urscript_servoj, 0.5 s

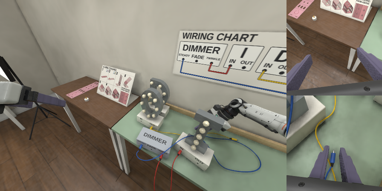R joints 73 43 -91 42 -56 73 -96, 576 -332 40, 5 51 -86, 100 -9 0, 26. L joints 23 80 10 134 -106 92 45, 441 380 349, 67 6 -74, 9 -100 0, 111. Torso joints 399. Base. Head 2 34. Camera 159 3 587, 83 3 -56, 3 -100 0
servoj([1.2744, 0.7568, -1.5902, 0.7413, -0.9851, 1.2679, -1.6708]) # right
rq_move(204) # right
servoj([0.3977, 1.3914, 0.1826, 2.3332, -1.8485, 1.6130, 0.7807]) # left
rq_move(34) # left
set_torso([0.399])
set_base([0.000, 0.000, 0.0000])
set_head([0.0342, 0.5946])

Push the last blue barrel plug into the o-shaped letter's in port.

servoj([1.2309, 0.6864, -1.5772, 0.6297, -0.9758, 1.2696, -1.7388]) # right
set_base([0.000, 0.000, 0.0002])
